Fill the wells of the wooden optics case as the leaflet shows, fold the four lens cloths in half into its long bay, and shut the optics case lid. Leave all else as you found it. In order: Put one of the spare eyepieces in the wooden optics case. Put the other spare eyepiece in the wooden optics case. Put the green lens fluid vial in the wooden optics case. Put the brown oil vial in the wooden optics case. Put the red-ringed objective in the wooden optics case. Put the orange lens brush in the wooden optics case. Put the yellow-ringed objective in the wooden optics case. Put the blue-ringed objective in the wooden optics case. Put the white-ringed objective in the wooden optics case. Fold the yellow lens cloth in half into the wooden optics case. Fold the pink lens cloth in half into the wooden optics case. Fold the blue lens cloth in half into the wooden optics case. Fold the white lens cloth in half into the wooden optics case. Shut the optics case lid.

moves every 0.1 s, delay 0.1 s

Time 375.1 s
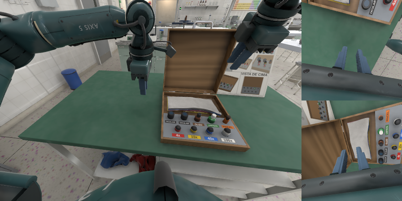C540 R569530336504593537489538408024e613504263 L489558327502600508489508401024e414513304 E506540

R487459519513500498500 L459498488
R487461521512500499500 L459500488
R487462523512499499500 L461502488
R487464526511500499500 L463502488
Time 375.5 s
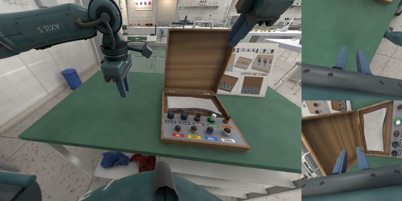C540 R564513345506584554490554416024e606498266 L472557323501600508489508401024e398516296 E506540

R488467529510500499500 L466503489
R488470532509500499500 L468504490
R490476535508500499500 L469505490
R491482538507500499500e473493516 L469505490
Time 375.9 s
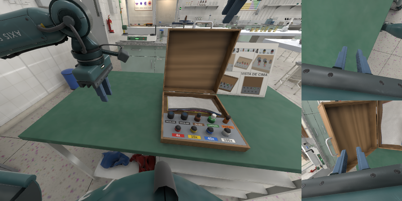C540 R558500357507576564491565424024e595494272 L457558318501600508489508401024e386521287 E506540

R495492541505500499500e474498518 L472506492
R497500542504500499500e475503520 L476506494
R500508538e478507519 L482506496
R501510531502500500500 L487504497
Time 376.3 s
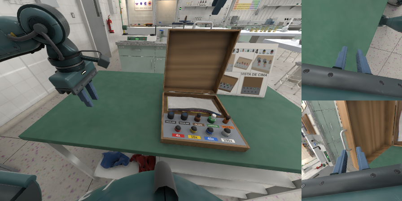C540 R557498374508572569492569428024e584494280 L446561315501600508489508401024e379525279 E506540

R501509522 L492503498
R501507515 L496502500
R501503507 L498501500
hold
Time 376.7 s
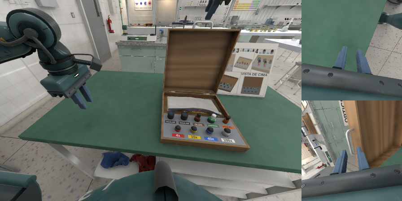C540 R557501382508571570492570429024e581497284 L443562314501600508489508401024e377526278 E506540

hold
hold
R500500500500500500495
R501501502
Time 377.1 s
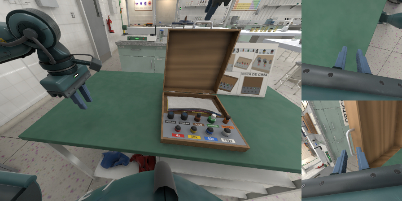C540 R557501382508571570492570429021e581497284 L443562314501600508489508401024e377526277 E506540

R501502504
R501503505
R500503505
R501503505
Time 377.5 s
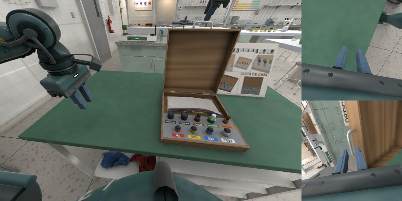C540 R557502384508571570492570429019e580497285 L443562314501600508489508401024e377526278 E506540

R501504505
R501504505
R501504505
R500504505
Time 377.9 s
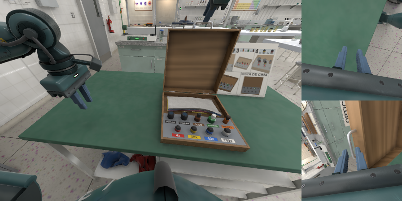C540 R558503386508571570492570429019e579498286 L443562314501600508489508401024e377526278 E506540

R500504505
R501503504
R501503504
R501504504
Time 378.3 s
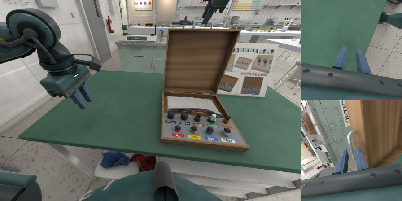C540 R558505388508571570492570429019e578499287 L443562314501600508489508401024e377526278 E506540

R500504505
R500504505
R500504504
R500504504
